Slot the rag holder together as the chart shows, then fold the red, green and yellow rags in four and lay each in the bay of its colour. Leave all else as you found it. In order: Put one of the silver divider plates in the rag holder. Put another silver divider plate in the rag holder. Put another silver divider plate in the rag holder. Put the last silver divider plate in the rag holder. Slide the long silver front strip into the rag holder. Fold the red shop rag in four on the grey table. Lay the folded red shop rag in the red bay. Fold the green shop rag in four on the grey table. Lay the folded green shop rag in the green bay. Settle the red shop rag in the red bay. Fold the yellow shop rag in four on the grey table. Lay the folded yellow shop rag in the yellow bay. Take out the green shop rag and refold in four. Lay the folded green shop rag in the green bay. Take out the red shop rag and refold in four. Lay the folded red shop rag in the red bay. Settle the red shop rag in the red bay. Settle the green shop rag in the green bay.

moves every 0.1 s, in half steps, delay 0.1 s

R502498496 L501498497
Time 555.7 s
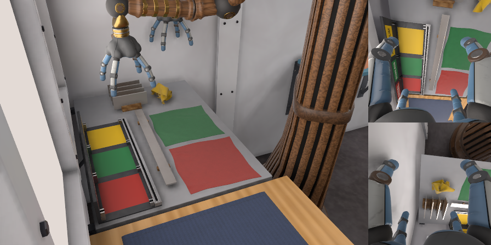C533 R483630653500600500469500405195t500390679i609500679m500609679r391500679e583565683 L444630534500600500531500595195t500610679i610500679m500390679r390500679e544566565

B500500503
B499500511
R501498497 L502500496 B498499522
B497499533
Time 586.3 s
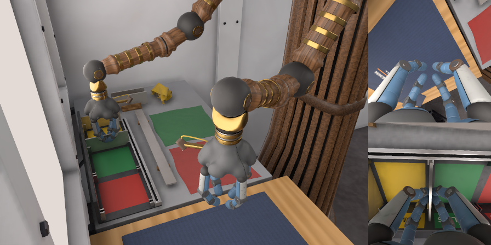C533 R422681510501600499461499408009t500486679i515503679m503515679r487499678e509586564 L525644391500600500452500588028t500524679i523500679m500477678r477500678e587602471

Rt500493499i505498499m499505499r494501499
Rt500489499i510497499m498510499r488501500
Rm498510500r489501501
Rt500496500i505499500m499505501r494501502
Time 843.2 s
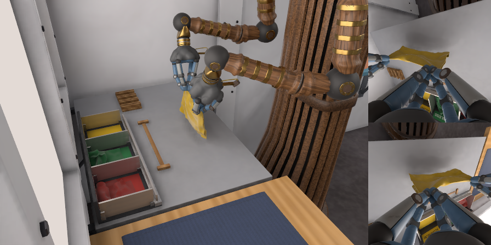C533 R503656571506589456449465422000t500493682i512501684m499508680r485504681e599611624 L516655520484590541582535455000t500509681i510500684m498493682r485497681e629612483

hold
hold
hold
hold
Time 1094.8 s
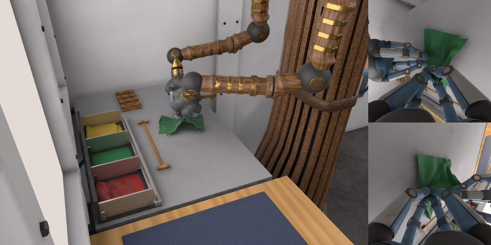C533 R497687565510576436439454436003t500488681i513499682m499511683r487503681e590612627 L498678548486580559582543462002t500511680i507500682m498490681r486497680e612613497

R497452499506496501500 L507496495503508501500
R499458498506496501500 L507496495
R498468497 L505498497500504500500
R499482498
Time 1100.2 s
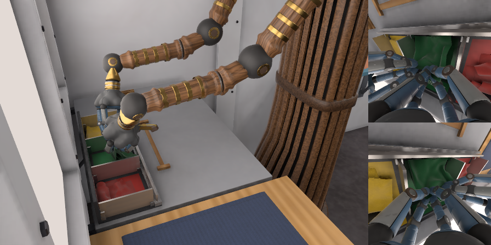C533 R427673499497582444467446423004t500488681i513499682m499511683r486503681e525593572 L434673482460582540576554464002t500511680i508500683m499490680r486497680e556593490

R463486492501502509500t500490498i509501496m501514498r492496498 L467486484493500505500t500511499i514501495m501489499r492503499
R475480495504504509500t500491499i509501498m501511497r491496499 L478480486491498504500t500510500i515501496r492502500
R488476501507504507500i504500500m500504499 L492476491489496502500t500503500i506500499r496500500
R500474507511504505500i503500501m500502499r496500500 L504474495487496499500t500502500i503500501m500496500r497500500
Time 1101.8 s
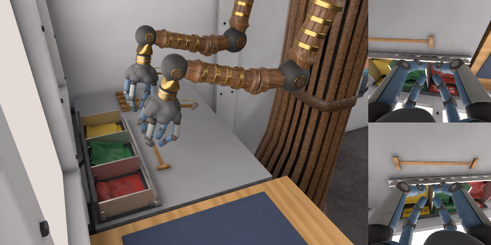C533 R457657535483597481462476411030t500475679i525500679m500525679r476500678e562611596 L481657473475597503587524458030t500525679i525500679m500475679r475500679e600612495

R577490566516502499500 L603488495489496488500
R566490557513502498500 L590490497490496490500
R548494542511502498500 L565494496493498490500
R530498526508502497500 L539498497495500493500
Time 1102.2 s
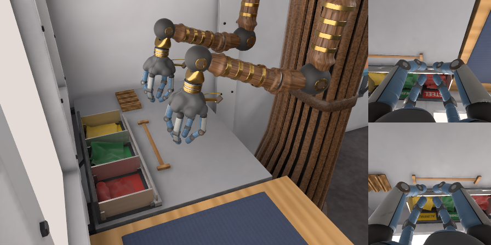C533 R472654549482598491461485409030t500475679i525500679m500525679r476500678e572613607 L502654472481598495590515459030t500525679i525500679m500475679r475500679e614613494

R513500513 L519500499
hold
hold
hold
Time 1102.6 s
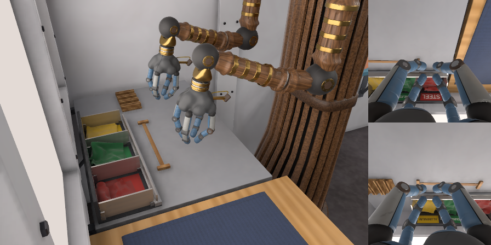C533 R475655551483598494460488409030t500475679i525500679m500525679r476500678e572613607 L505654471483598494590513458030t500525679i525500679m500475679r475500679e616613494

hold
hold
R502498503
hold
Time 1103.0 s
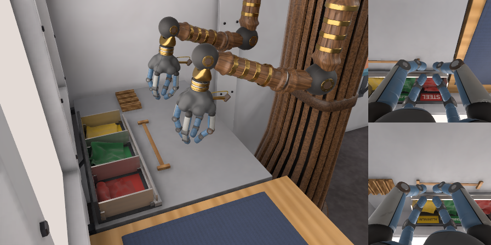C533 R475654551484598494460488409030t500475679i525500679m500525679r476500678e572613607 L505654471484598494590512458030t500525679i525500679m500475679r475500679e616613494

R503500501
hold
hold
L493500497502500499500t500505500i505500500m500495500r495500500
L479500495504500499500
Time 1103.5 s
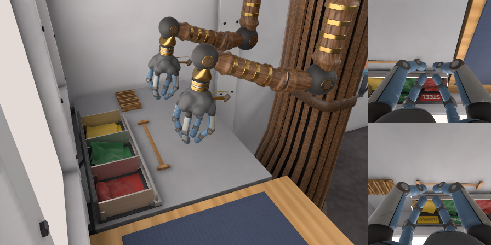C533 R475655551484598494460488409030t500475679i525500679m500525679r476500678e573613607 L505655471484599494590512458032t500526679i525500679m500475679r475500679e615613494

L458502485507500500500
L438508477509500499500
L420508472513502498500
L411508469513502498500e389478503
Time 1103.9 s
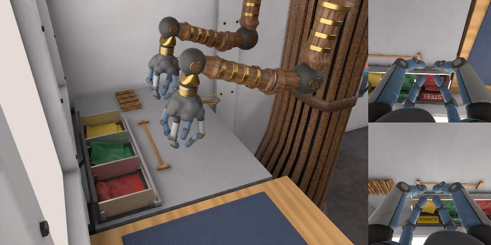C533 R475655551484598494460488409030t500475679i525500679m500525679r476500678e573613607 L491656467485599502590514459040t500530679i530500679m500470679r471500679e599611494

L409508466513500498500
L409508470514500500500
L407508467514500500500
L407510467513500498500
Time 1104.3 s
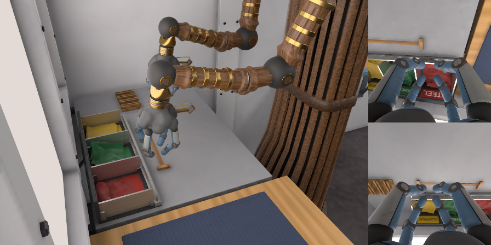C533 R475655551484598494460488409030t500475679i525500679m500525679r476500678e573613608 L471659460487598514590517460040t500530679i530500679m500470679r470500679e574604492

L414520469512500499500
L421532474508500502500
L434542482504500502500
L443550488501500502500
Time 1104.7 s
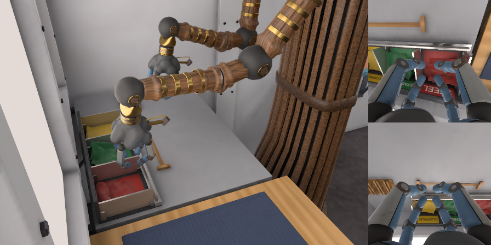C533 R475655551484598494460488409030t500475679i525500679m500525679r476500678e573613608 L453666454489597522590519461040t500530679i530500679m500470679r470500679e554591485

L453556491
L459556494
L473542496
L486526497
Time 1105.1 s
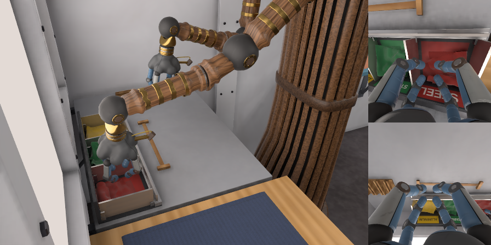C533 R475655551484598494460488409030t500475679i525500679m500525679r476500678e573613608 L443677452489597522590519461040t500530679i530500679m500470679r470500679e543581478

L497512499
hold
L504498502
hold
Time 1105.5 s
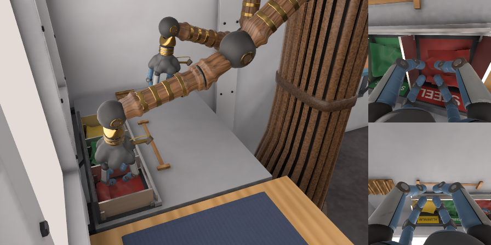C533 R475655551484598494460488409030t500475679i525500679m500525679r476500678e573613608 L443679452489597521590519461040t500530679i530500679m500470679r470500679e542580478

hold
L504508502
L505518504
L505530504
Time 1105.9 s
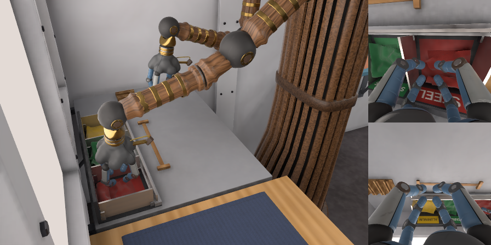C533 R475655551484598494460488409030t500475679i525500679m500525679r476500678e573613608 L443682453489597521590519461040t500530679i530500679m500470679r470500679e542579477

L504538502
L504534502
L503520501
L506508501
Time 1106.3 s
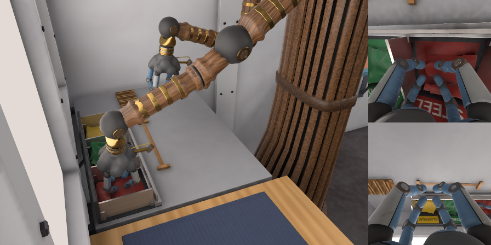C533 R475655551484598494460488409030t500475679i525500679m500525679r476500678e573613608 L443689453489597521590519461040t500530678i530500679m500470679r471500679e538573472

hold
Lt500499501i498500500m500502500r501500501
Lt500497501i496500500m500505500r503500501
Lr504500500
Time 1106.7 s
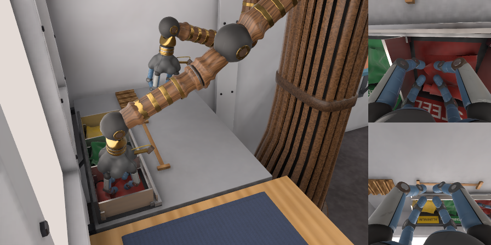C533 R475655551484598494460488409030t500475679i525500679m500525679r476500678e573613608 L443689452488597521590519461036t500527679i528500679m500472679r472500679e537573472

Lt500496500i495500500m500505500r505500500
R501498502 Lt500495500i495500500m500505500r505500500
L505498504i495500500m500505500r504500500
Lt500496500i495500500m500505500r505500500
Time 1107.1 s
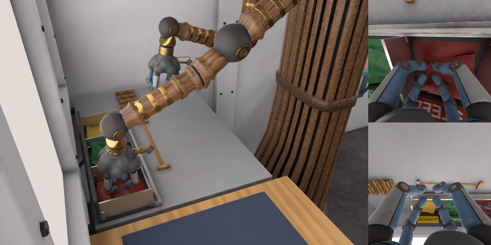C533 R475655551484598494460488409030t500475679i525500679m500525679r476500678e573613608 L442690452488597521590519461025t500522679i523500679m500478679r478499679e537572472

Lt500496500i495500500m500505500r505501500
Lt500495500i495500500m500505500
Lt500495500i495500500m500505500r505501500
Lt500495500i495500500m500506500r505500500
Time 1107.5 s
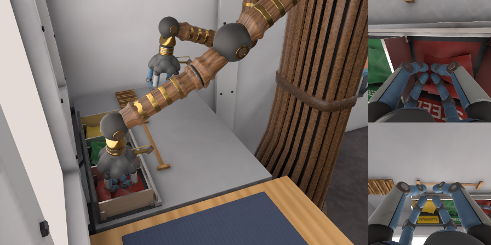C533 R475655551484598494460488409030t500475679i525500679m500525679r476500678e573613608 L442690452488597521590519461014t500517679i517500679m500483679r482500679e537572472

Lt500495500i494500500m500506500r505500500
Lt500494500i494500500m500506500r506501500
Lt500494499i493500499m500507499r506501499
Lt500493499i493500499m500508499r507501499
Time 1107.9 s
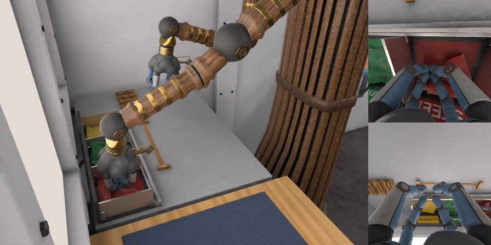C533 R475654552484598494460488409030t500475679i525500679m500525679r476500678e573613608 L442689452488597521590519461006t500513680i512500680m500488681r486499681e537572472

Lt500497498i492500500m500509500r502501498
Lt500498498i492500500m500510499
Lt500496498i491500499m500510498r505501498
Lt500492497i491499494m500510493r510501496
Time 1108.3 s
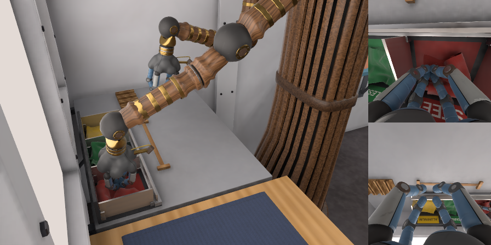C533 R475655552484598494460488409030t500475679i525500679m500525679r476500678e573613608 L442689453488597521590519461004t500513680i509501683m499490684r486499680e537572472

Lt500491496i490499492m501512491r511501495
Lm502511492
hold
hold
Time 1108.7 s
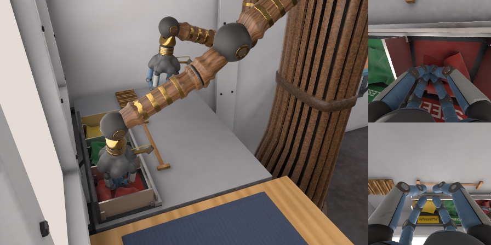C533 R475655551484598494460488409030t500475679i525500679m500525679r476500678e573613608 L442689452488597521590519461002t500512680i510500681m499490682r487498680e537572471

Lt500491496i488500493m501514493r512502494
L507496503t500487493i483500489m501520489r517502490
L507488503t500484491i478500486m501524485r522502487
L505480504
L505470504m501524485
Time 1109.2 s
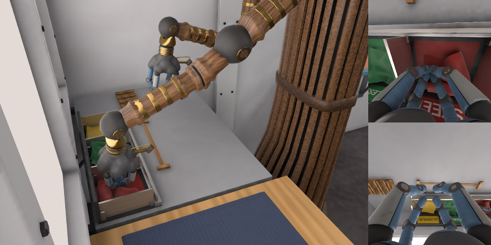C533 R475655551484598494460488409030t500475679i525500679m500525679r476500678e573613608 L443688453489597521590519461001t500511680i509500680m499491682r488498680e539575474

L504458502
L506450501
L504444502
L503456501
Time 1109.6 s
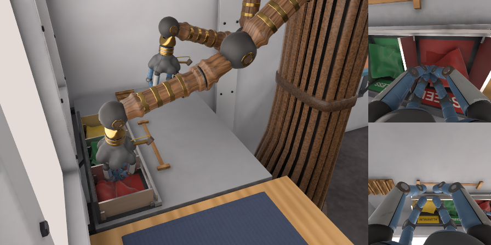C533 R475654552484598494460488409030t500475679i525500679m500525679r476500678e573613608 L443677453488597521590519461001t500511680i509500680m499491682r488498680e544582479

L503472501
L503486501e489490502
hold
hold
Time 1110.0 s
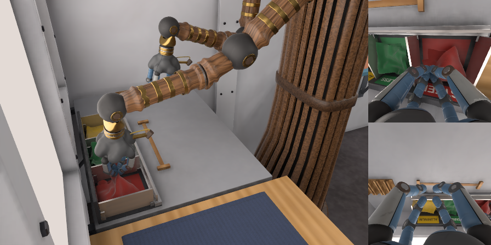C533 R475655551484598494460488409030t500475679i525500679m500525679r476500678e573613608 L443674453488597521590519461001t500511680i509500680m499491682r488498680e544582481

hold
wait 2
Le495494486
L501498502e501496477
Le504498473
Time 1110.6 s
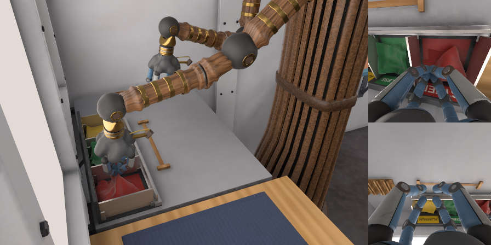C533 R475655552484598494460488409030t500475679i525500679m500525679r476500678e573613608 L443674453489597521590519461001t500511680i509500680m499491682r488498680e545582479

Le504498473
Le504496473
Le501494473
Le501492473
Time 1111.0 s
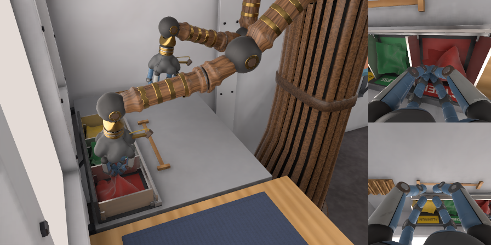C533 R475654551484598494460488409030t500475679i525500679m500525679r476500678e573613608 L443674453489597521590519461001t500511680i509500680m499491682r488498680e547583474

Le501492473
Le499492474
Le499492474
Le499490474
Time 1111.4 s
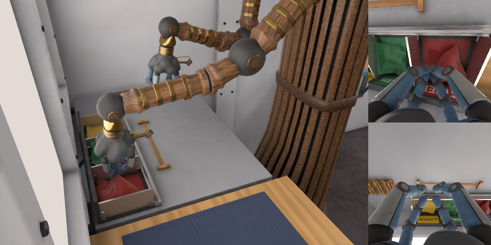C533 R475655551484598494460488409030t500475679i525500679m500525679r476500678e573614608 L443674453489597521590519461001t500511680i509500680m499491682r488498680e549583469

Le499488474
L503496501e497488475
Le497488475
Le495486475
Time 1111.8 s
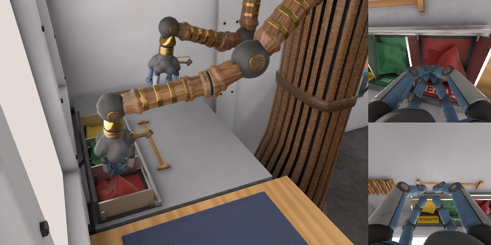C533 R475655551484598494460488409030t500475679i525500679m500525679r476500678e573614608 L443674453489597521590519461001t500511680i509500680m499491682r488498680e550583463

Le495484475
Le495484475
Le494484477
Le494482477
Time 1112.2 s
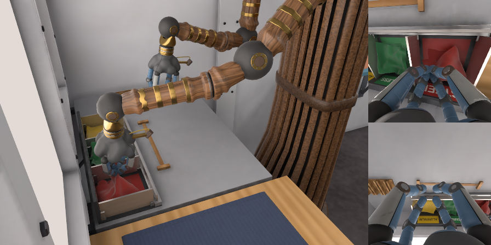C533 R475655551484598494460488409030t500475679i525500679m500525679r476500678e573614608 L443674453489597521590519461001t500511680i509500680m499491682r488498680e551581458

Le493482476
Le491480477
Le491480480
Le491478480
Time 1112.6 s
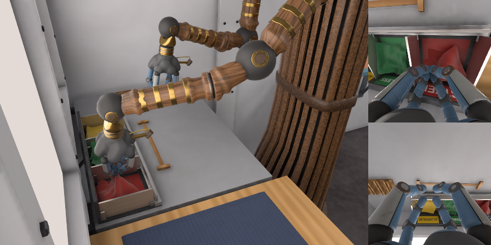C533 R475654551484598494460488409030t500475679i525500679m500525679r476500678e573613608 L443674453488597521590519461001t500511680i509500680m499491682r488498680e551578453

Le490478478
Le489478481
Le488476482
Le488476482
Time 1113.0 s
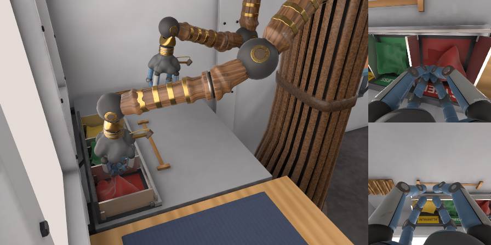C533 R475655551484598494460488409030t500475679i525500679m500525679r476500678e573613608 L443674453488597521590519461001t500511680i509500680m499491682r488498680e551575448

Le486474483
Le485474486
Le484474487
Le485474489
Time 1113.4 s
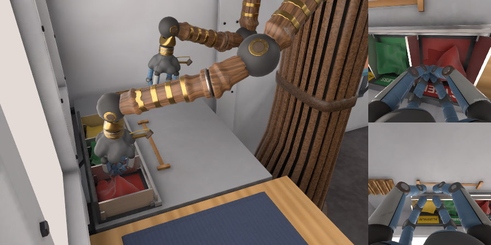C533 R475654551484598494460488409030t500475679i525500679m500525679r476500678e573613608 L443674453488597521590519461001t500511680i509500680m499491682r488498680e550570443

Le483472490
Le482472491
Le483474492
Le481474494
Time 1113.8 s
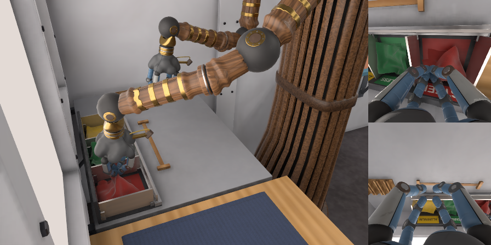C533 R475655551484598494460488409030t500475679i525500679m500525679r476500678e573614608 L443674453488597521590519461001t500511680i509500680m499491682r488498680e548565439

Le481472496
Le480472499
Le478472500
L506492501
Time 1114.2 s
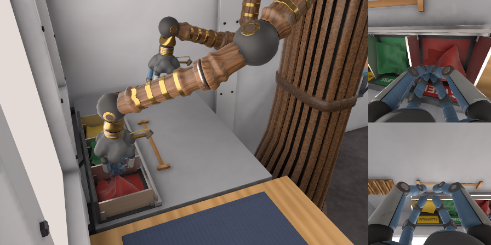C533 R475654551484598494460488409030t500475679i525500679m500525679r476500678e573613608 L443674453488597521590519461001t500511680i509500680m499491682r488498680e545559436

L510482500499500503500
L517464500496500505500
L525442497492500506500
L534424496488498508500e542462430
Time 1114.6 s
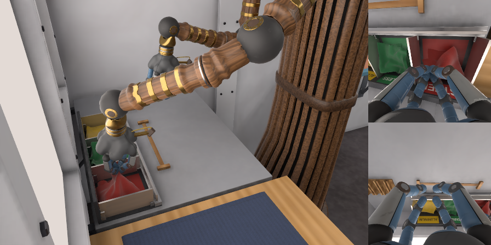C533 R475655551484598494460488409030t500475679i525500679m500525679r476500678e573614608 L445669452486597519590521461001t500511680i509500680m499491682r488498680e551555426

L540412499488498511500e546452425
L544406501488498511500e547450431
L551406507488498511500e546452440
L553406514488500511500e546456447
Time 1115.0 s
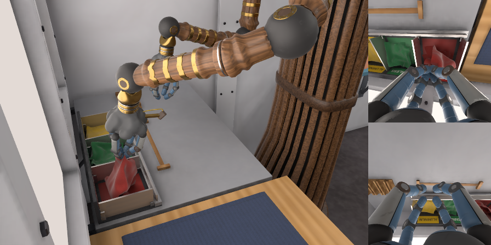C533 R475654551484598494460488409030t500475679i525500679m500525679r476500678e573613608 L454650452477597508589524460001t500511680i509500680m499491682r488498680e563544410

L559410523490500510500e543460453
L564414529491498508500e539462461
L565416531491498508500e538466467
L567418534491500508500e537472472
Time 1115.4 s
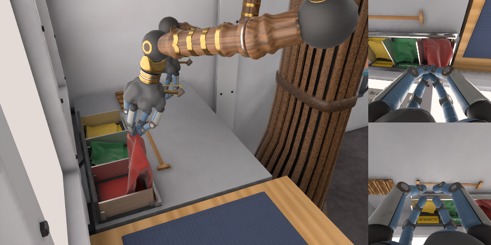C533 R475654551484598494460488409030t500475679i525500679m500525679r476500678e573613608 L467630456469595500587528459001t500511680i509500680m499491682r488498680e574536400

L568422539491500508500e530474477
L566426547491498508500e519474482
L564434558491498508500e504482492
L563444571493498507500e489494502
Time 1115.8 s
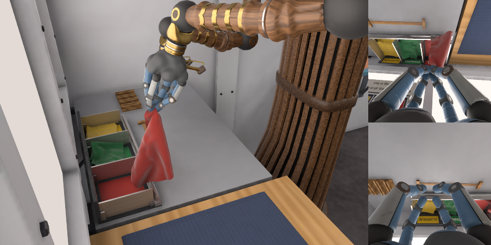C533 R475654551484598494460488409030t500475679i525500679m500525679r476500678e573613608 L481614464462592494585533458001t500511680i509500680m500491682r488498680e580530396

L561458582493500505500e471506515
L556470590493500505500e453514527
L554478596492498503500e437520536
L552484600494498502500e419512548
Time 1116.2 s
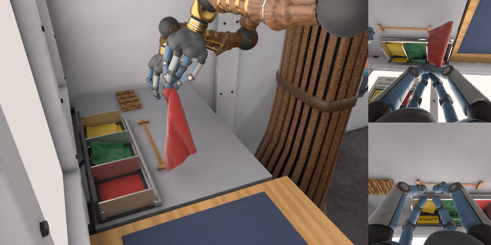C533 R475654551484598494460488409030t500475679i525500679m500525679r476500678e573613608 L494605482457590489583535457001t500511680i509500680m500491682r488498680e572533400

L550488602494500502500e410508556
L548488598492500503500e410518566
L546488592e420528574
L541490578497498502500e434528570
